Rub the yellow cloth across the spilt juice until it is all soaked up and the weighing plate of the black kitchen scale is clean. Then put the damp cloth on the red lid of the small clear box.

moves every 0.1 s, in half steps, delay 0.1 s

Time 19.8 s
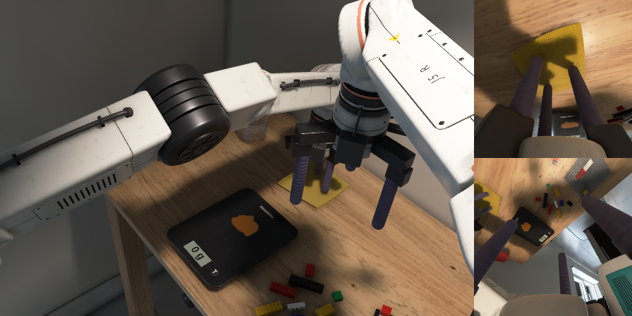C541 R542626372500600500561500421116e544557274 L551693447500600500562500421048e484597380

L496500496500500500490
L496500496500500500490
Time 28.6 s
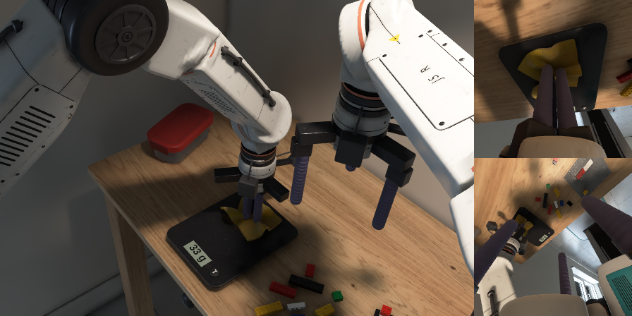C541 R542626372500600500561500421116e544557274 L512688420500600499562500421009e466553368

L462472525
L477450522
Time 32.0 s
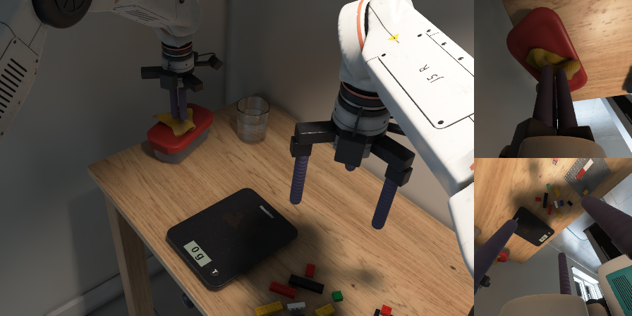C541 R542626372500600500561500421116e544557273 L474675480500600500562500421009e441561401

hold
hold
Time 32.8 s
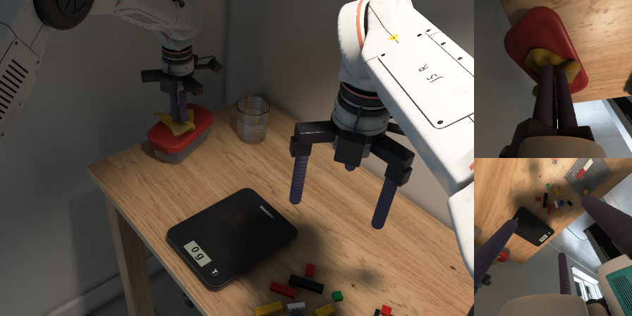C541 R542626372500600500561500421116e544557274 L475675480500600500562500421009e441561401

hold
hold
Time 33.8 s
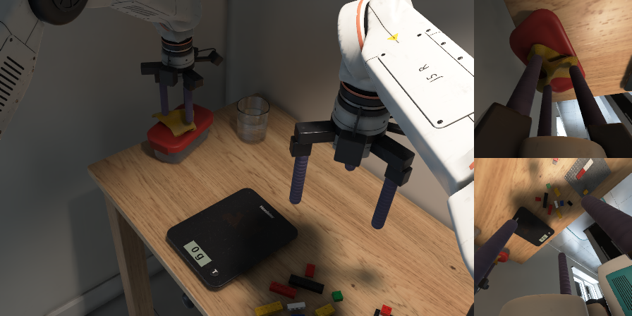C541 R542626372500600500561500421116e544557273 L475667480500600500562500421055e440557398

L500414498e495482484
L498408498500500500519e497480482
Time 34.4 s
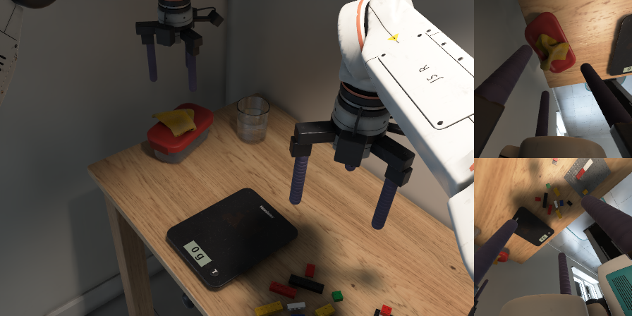C541 R542626372500600500561500421116e544557274 L475646480500600500562500421091e437551393

hold
hold
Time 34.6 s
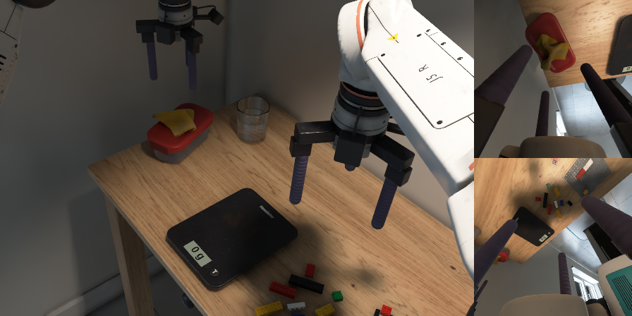C541 R542626372500600500561500421116e544557274 L475646480500600500562500421091e437551393

hold
hold
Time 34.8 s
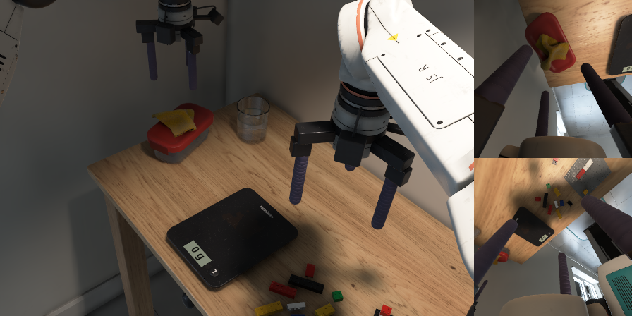C541 R542626372500600500561500421116e544557274 L475646480500600500562500421091e437551393

hold
hold
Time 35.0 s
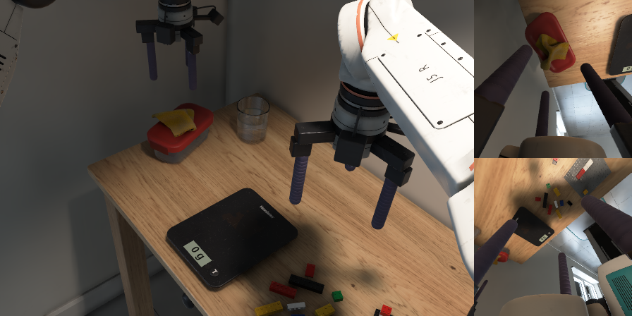C541 R542626372500600500561500421116e544557273 L475646480500600500562500421091e437551393

hold
hold
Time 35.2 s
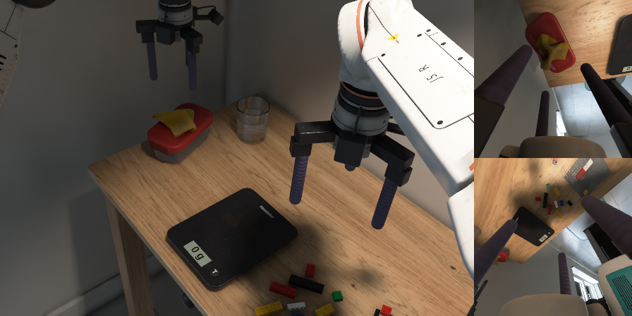C541 R542626372500600500561500421116e544557273 L475646480500600500562500421091e437551393

hold
hold
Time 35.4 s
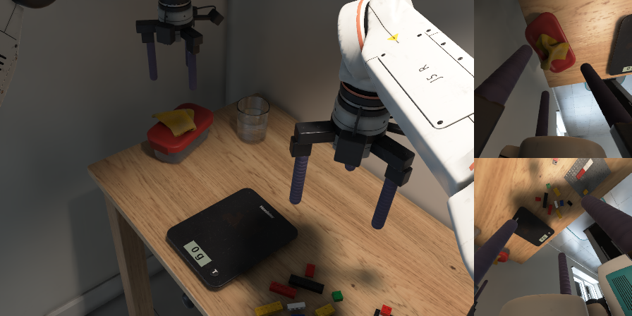C541 R542626372500600500561500421116e544557273 L475646480500600500562500421091e437551393

hold
hold
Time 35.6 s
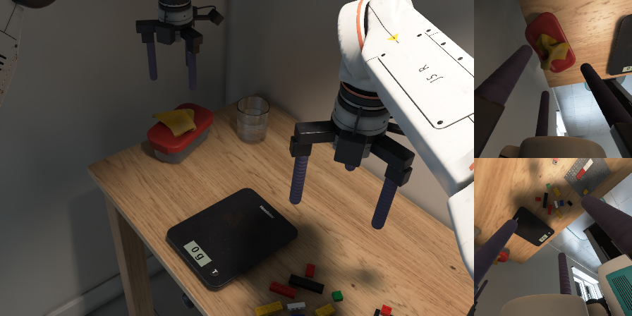C541 R542626372500600500561500421116e544557273 L475646480500600500562500421091e437551393

hold
hold
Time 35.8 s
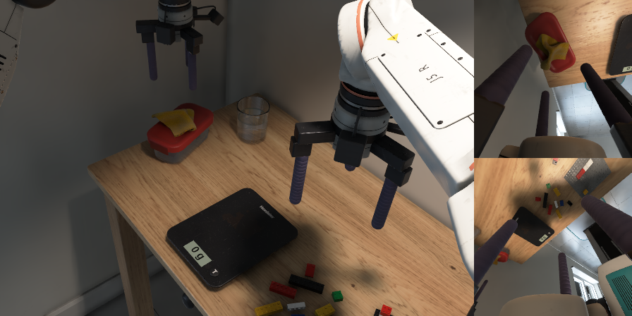C541 R542626372500600500561500421116e544557273 L475646480500600500562500421091e437551393

done
